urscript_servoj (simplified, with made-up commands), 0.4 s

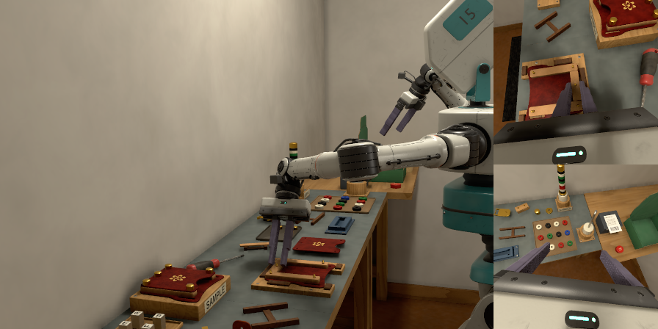R joints 80 63 -35 121 -101 111 49, 462 -330 1132, 57 -3 -82, -6 -100 0, 128. L joints 91 67 -102 97 -115 104 137, 409 532 877, -17 54 -82, 95 30 0, 20. Torso joints 329. Base. Camera -331 1575 1338, 61 -77 -16, -79 -62 -4
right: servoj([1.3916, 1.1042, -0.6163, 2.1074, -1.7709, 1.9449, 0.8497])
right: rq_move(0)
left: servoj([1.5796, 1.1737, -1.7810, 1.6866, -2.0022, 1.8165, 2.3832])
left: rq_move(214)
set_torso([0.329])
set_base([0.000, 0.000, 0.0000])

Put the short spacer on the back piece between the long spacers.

left: servoj([1.5770, 1.1707, -1.7816, 1.6839, -2.0018, 1.8172, 2.3829])
left: rq_move(118)
